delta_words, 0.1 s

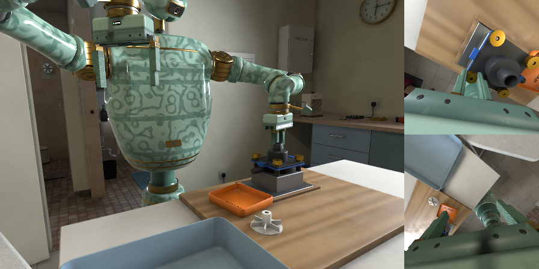R -154 -28 518, 0 100 0, -97 0 23, 110. L 244 190 787, 1 100 -1, -70 0 -71, 22. Base. Camera 309, 0 17 99, 100 2 0

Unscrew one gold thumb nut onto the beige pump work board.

R away 1 L left 1 up 1 away 2 ccw 28 tipleft 1 close 6 B500500500
